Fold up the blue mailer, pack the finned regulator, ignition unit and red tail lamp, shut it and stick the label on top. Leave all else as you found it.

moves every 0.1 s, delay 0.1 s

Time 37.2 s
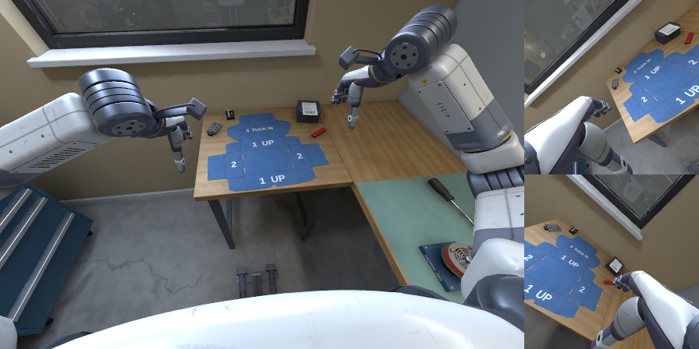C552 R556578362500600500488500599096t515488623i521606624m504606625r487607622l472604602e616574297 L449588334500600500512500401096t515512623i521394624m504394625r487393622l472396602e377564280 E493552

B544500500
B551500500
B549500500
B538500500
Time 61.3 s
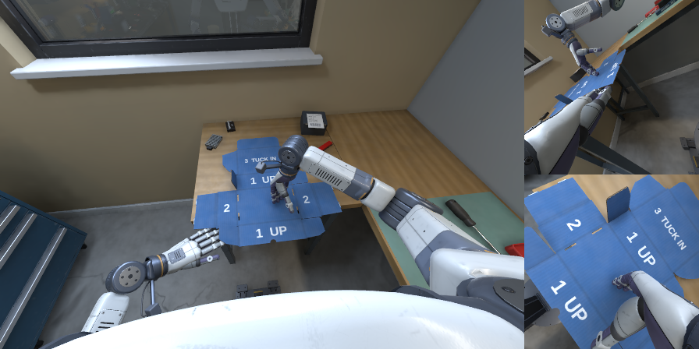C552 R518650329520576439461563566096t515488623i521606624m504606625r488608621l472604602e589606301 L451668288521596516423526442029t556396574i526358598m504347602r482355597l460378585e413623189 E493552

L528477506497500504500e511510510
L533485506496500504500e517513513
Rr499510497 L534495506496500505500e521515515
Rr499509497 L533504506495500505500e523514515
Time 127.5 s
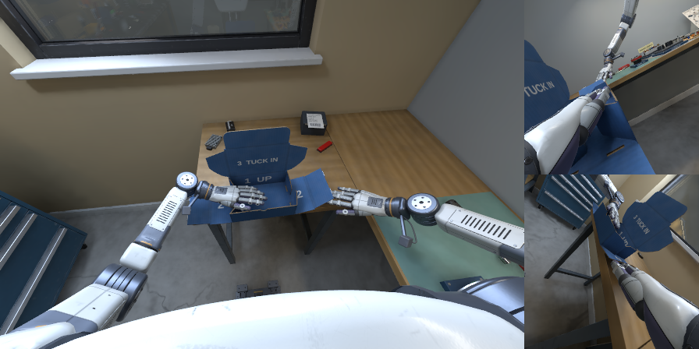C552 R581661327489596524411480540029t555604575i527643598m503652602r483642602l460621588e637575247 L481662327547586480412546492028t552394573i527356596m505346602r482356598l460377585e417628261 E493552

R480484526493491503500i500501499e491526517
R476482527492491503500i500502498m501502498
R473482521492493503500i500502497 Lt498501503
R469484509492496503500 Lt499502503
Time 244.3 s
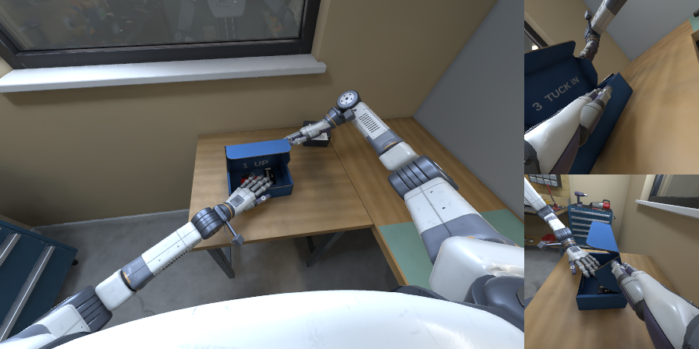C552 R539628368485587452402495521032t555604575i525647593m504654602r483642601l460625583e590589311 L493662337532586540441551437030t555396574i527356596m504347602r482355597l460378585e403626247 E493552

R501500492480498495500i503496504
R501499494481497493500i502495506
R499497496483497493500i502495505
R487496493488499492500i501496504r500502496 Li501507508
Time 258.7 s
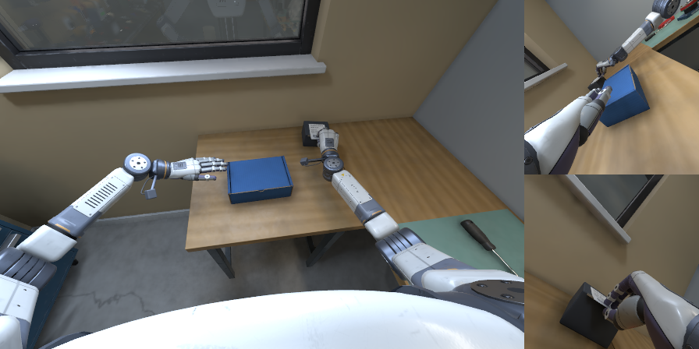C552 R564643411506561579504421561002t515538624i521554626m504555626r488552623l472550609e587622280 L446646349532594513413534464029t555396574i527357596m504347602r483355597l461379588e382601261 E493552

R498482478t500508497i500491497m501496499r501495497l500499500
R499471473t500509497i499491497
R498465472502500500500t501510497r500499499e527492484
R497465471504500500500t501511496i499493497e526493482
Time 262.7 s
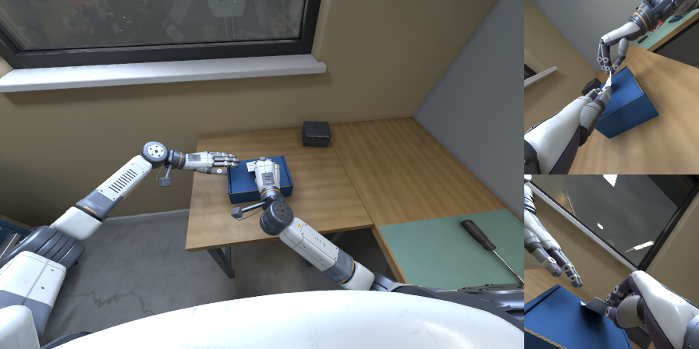C552 R497630352489569571489428568000t515540624i522550626m504553626r487549620l473549609e574635258 L456645356530595509409531472029t555396574i527357596m504347602r483355597l461379588e390602273 E493552

R500509499481500497500 L547510510499503503500
R499508499481500497500 L540513508e525504519
R500507500481500497500i498491496m500497499 L521517503500501501500e515503509
R499507501481499497500 L503519501
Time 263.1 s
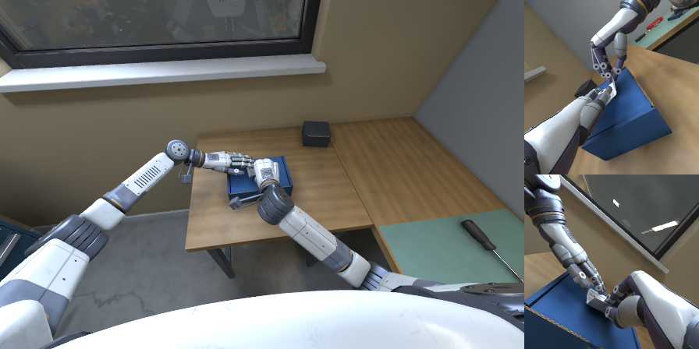C552 R497634351492586551487449585000t515540624i522550626m504553626r487549620l473549609e570634263 L470649359527596507407528475029t555396574i527357596m504347602r483355597l461379588e399604279 E493552

R499507501481500497500 L499520499
R499505500486500498500 L499514500
hold
R500504499 Li500500501r500502502
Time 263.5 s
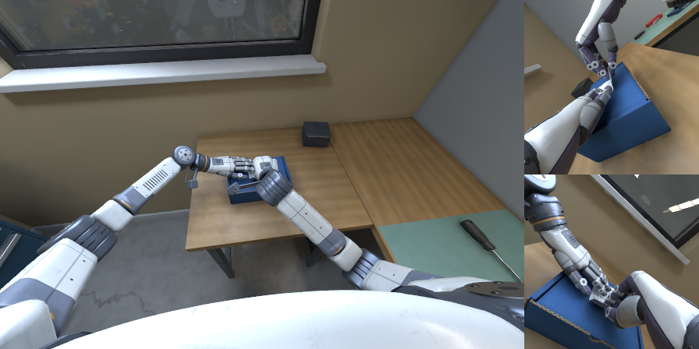C552 R497637351495596529485470594000t515540624i520551626m504553626r487550621l473549609e566633271 L472655359528596508408529475031t555396574i527356595m505344598r483353595l461379588e402606280 E493552

R500504499499500500500i500489496r501499500 Lm499504505r499503503l499498497
Li500502502m499505506l499498496
Li500502502r499503504l499498496
R499504499499500500500t501507498i499493497m500498499e503500502 Li500502503m499506506l499498496
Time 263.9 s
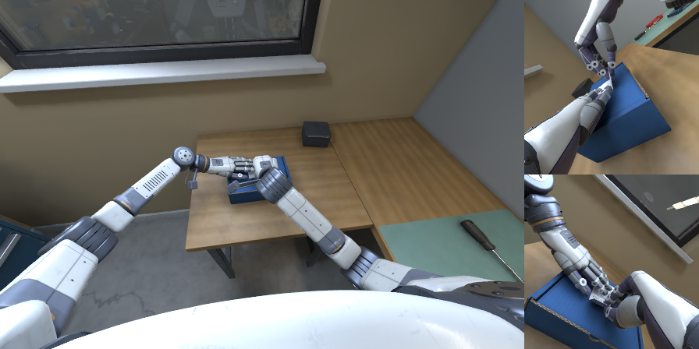C552 R497637351495596528485472595000t515540624i522551626m504553626r488550621l473549609e565633271 L472656359529595508408530475031t555396574i527355595m505344599r482354596l460379588e402607279 E493552

R499504499497500499500t500502500i499498500m500499500r499500500e503498507 L499505499m499506507r500503504l500501500
R499504499495500499500t500498500i499502500m500502500r500502500l500502500e504495511 Lm499506507
R499505500494500499500t500496500i500503500m500504500r500504500l500504500e503494512 Ll500498497
R500504501494500499500t500492500i500507499m500507499r500510501l500508500e502494512 Lm499507507l500497495
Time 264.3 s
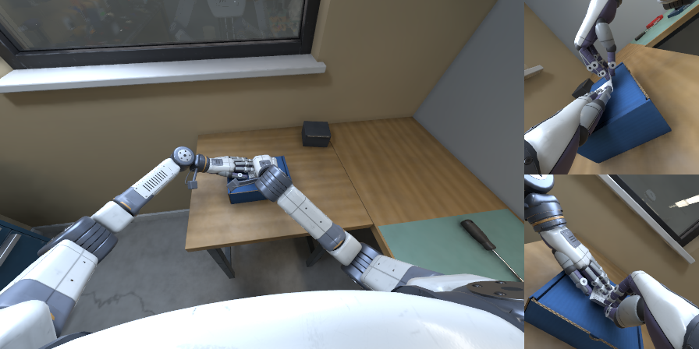C552 R497637351496597525484475596000t514541624i521553626m503555626r487551621l473549609e566631274 L472655359529595509408531475031t555396574i527356596m504345600r482354597l460380589e401607279 E493552

R500504501494500499500t501478501i500518500m501512499r500519500l499521500e499496510 Lm499507508l500496495
R500503501494500499500t501474501i500519498m501514499r500514500l500518500 Lr501502502
R500502500494500499500t501476501i500510499m500509500r500509500 Ll499498497
R500500501494501500500t500497500i500501500m500503500r500503500l501505500 Lm499508508r501503503l500501501
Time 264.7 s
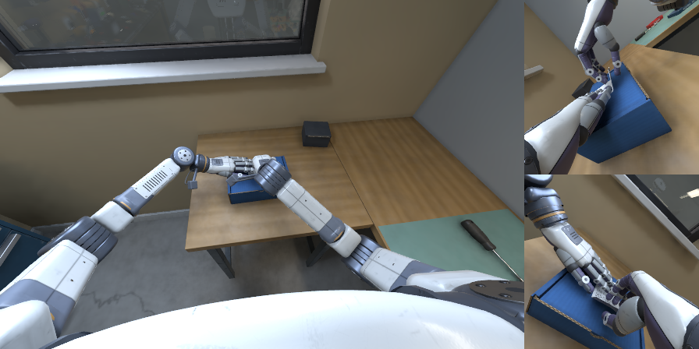C552 R497638350497599516484483597030t515524624i521569625m504568625r487568622l472568610e566630278 L472655359529595508408531475030t555396574i527356597m504345600r482354597l461379587e401607279 E493552

R500501502494501500500t500505501e498495509
R500501502494500499500t500507501e501493512 Li500502501m499508508r501503503l500498497
R500501501494500499500e503492513 Li500501500m499508508l499497495
R500502497494500499500 Lm499508509l499496495
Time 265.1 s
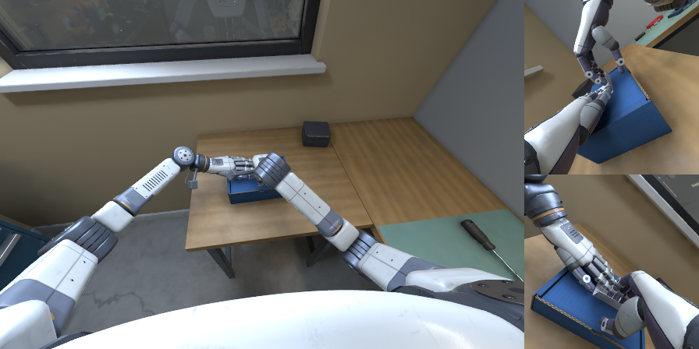C552 R497638350498600508484492598034t515522624i521571625m504571625r487571622l473573610e565628282 L472655359529595509408531475030t555396574i527357597m504346601r482355597l461380589e402607279 E493552

R501503491494500499500 Li499502500r501503503
R502502487495500499500e503501499 Li499503501l500498497
R502503484 Li500500499r501503504l500501500
R503503486 Li500500501r501504505
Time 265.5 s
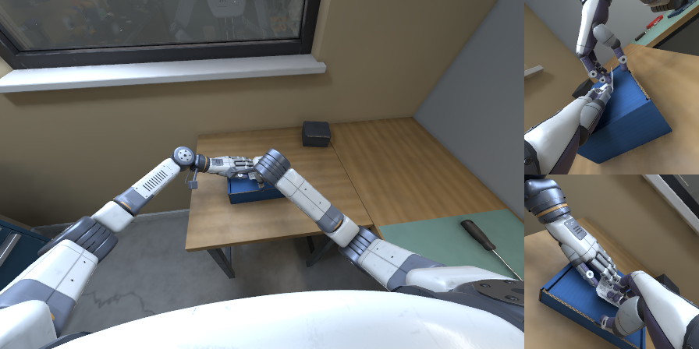C552 R497639347500600500484499599032t516523625i521571625m504571625r487571622l473573610e566627283 L472655359529595509408531475029t555396574i526358596m504346601r482355597l460378587e402607279 E493552

R502507491e501506489 Li501497497r501503504l499498497
R501505496501500500500e499506489 Li500500501m500509509l499497495
R500492498504500501500 Li500500501l499496495
R506479498507497501500 Lr501503503l500497496
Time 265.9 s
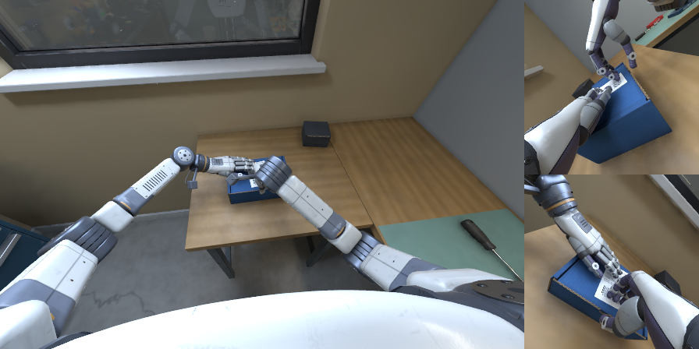C552 R498640343500600500484500599032t516523625i521571625m504571625r487571622l473573610e566629280 L472655359529595509408531475030t555396574i527356595m504346601r482355598l460380589e401607279 E493552

R523479502507491501500 Ll500498497
R539486505506484502500 L499502499m499509510l500501501
R548490508504481502500 L499490500
R550490508504480502500 L500481493m499509509l499497497
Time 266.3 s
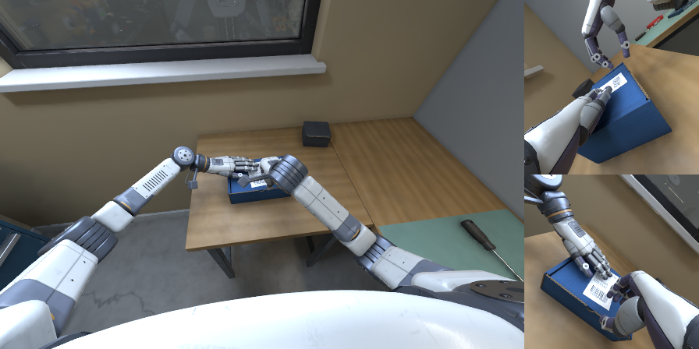C552 R506633343497600509473490596032t516523625i521571625m504571625r487571622l473573610e577627278 L472655359529595508408531475029t555396574i527357596m505346602r482356598l461380589e402606279 E493552

R548489507504480502500 L502484474m499508507r500499500
R548488506505480502500 L505494459m500498498r500498498
R550484504504483502500 L504506466m501492492r499498498l501500500
R554481504502485502500 L503513484m501492492r499498497l501500500
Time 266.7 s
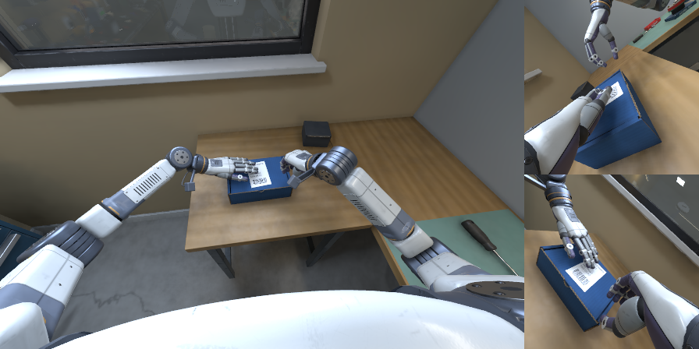C552 R525629346492599514448484584032t516523625i521571625m504571625r487571622l473573610e602618272 L473650350527596507407528475025t555396574i527357597m503355610r483356599l460378587e395605274 E493552

R557479505502486502500 L501519497r499497496
R550481505501488502500 L501516500l500501500
R530488502501493502500 L500502501r500500499
L499491500r500500499l499498498e495492504
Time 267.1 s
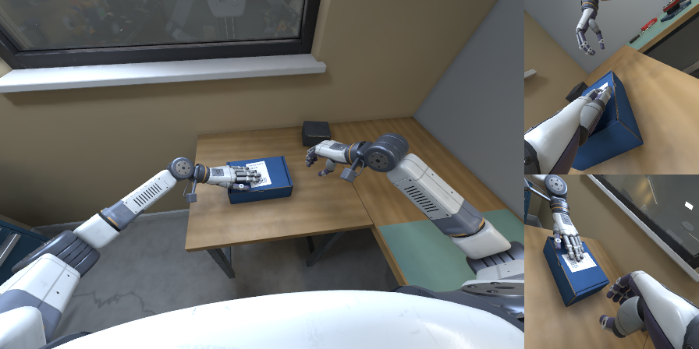C552 R546621348487598515433480572032t516523625i521571625m504571625r487571622l473573610e622600265 L473655346528596508408529475030t555396574i527357597m505345601r482355598l461380589e394608271 E493552

L499484500l499496495e493489505
L499483501r500500499e494491504
L500489500r500501500
hold
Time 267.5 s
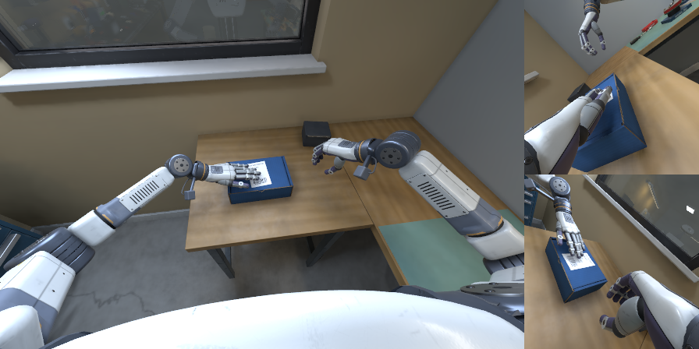C552 R549620348485598515432479570032t516523625i521571625m504571625r487571622l473573610e624598263 L474650346527596507407528475029t555396574i527357597m504347602r483358601l461379588e393605272 E493552

Lr500495494
hold
Rt499498500i500502500m500502500r500502500l500502500 L499500500
R500491500t499486500i500514500m500514500r500513500l500514500 L489495492500496500500
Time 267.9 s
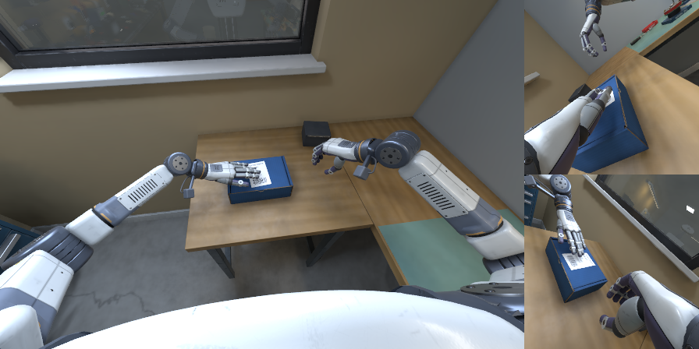C552 R549620348485598515432479570032t516523625i521571625m504571625r487571622l473573610e624598264 L473649346527596507407528475029t555396574i527357597m504347602r483358602l461379588e392604272 E493552

R500480500t500474500i500525500m500524500r500524500l499524497 L475488480500491500500
R500479499t500470499i500528499m500531500r500529500l500524494 L465483471501487499500
R499489498t500478498r500521499 L462482468501486499500
Rt500489498i500508499r500511499l500508496 L463483469500485499500
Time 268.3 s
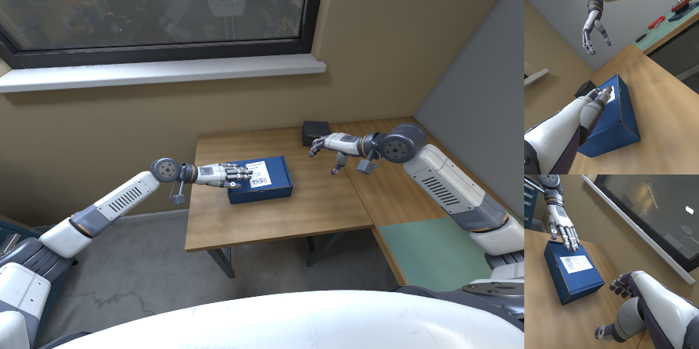C552 R549614348485598515432479570082t515499625i521596626m504596626r487595622l472596607e624596265 L465645340526596510411528465029t555396574i527357597m504347602r483358601l461379588e383601263 E493552

Ri500504499 L464483470500485499500
Rr500502500 L464483471500486499500
L462482470500486499500
L462483469500486499500
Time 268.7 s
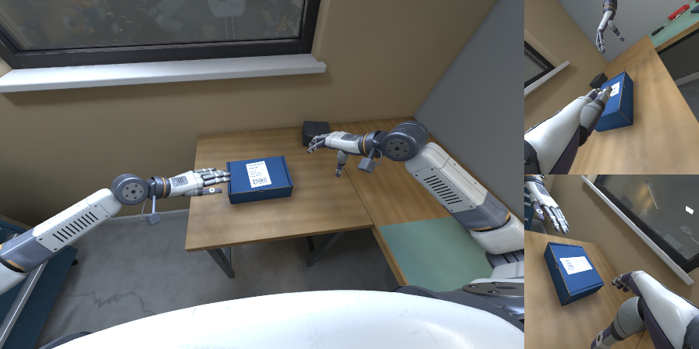C552 R549613348485598515432479570096t515488623i521605624m504606625r487607621l472604603e625596265 L450638328525595517420530448029t555396574i527357597m504347602r483358601l461379588e369591244 E493552

L463483469500486499500
L474487478500490499500
L488494490500495500500
hold
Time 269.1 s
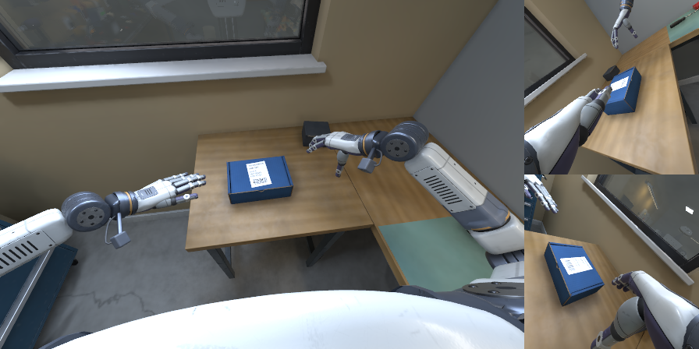C552 R549613348485598515432479570096t515488623i521606624m504606625r487607621l472604603e625596266 L437631317523595521431531435029t555396574i527357597m504347602r483358601l461379588e361573229 E493552

hold
hold
L500500500
hold
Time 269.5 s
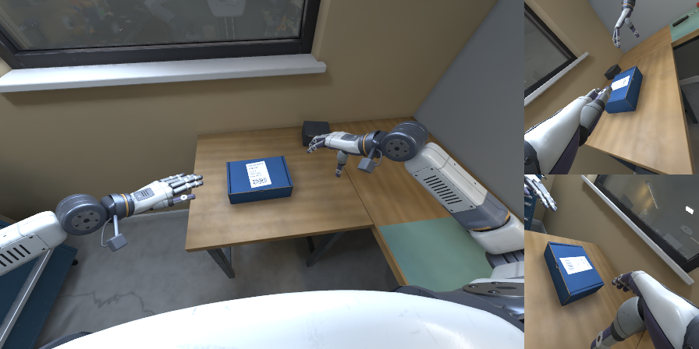C552 R549613348485598515432479570096t515488623i521606624m504606625r487607621l472604603e625596265 L436631316522595521432531434029t555396574i527357597m504347602r483358601l461379588e360572228 E493552

hold
hold
hold
hold
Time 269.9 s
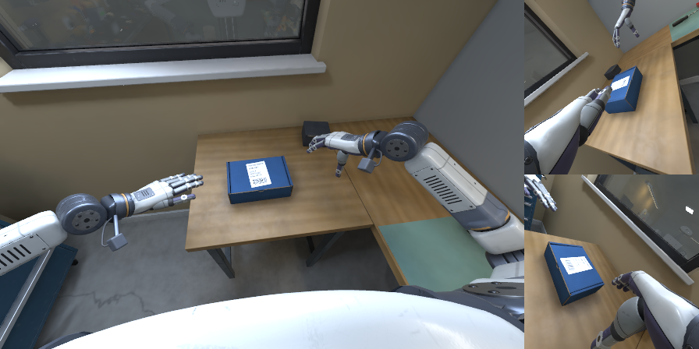C552 R549613348485598515432479570096t515488623i521606624m504606625r487607621l472604603e625596266 L436631316522595521432531434029t555396574i527357597m504347602r483358601l461379588e360572228 E493552

hold
hold
hold
hold
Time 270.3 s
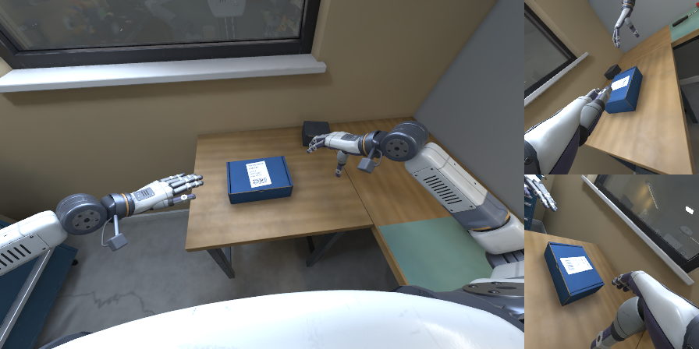C552 R549613348485598515432479570096t515488623i521606624m504606625r487607621l472604603e625596266 L436631316522595521432531434029t555396574i527357597m504347602r483358601l461379588e360572228 E493552

hold
hold
hold
hold
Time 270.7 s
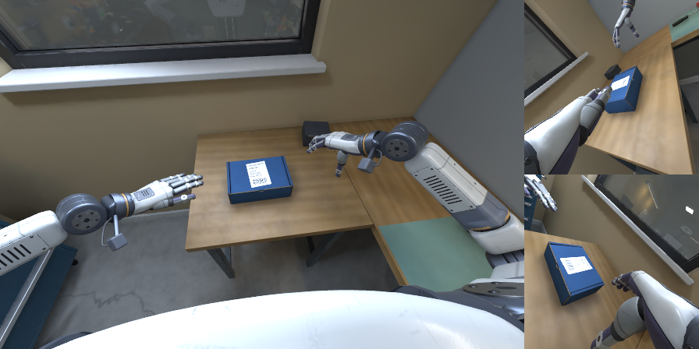C552 R549613348485598515432479570096t515488623i521606624m504606625r487607621l472604603e625596266 L436631316522595521432531434029t555396574i527357597m504347602r483358601l461379588e360572228 E493552

done
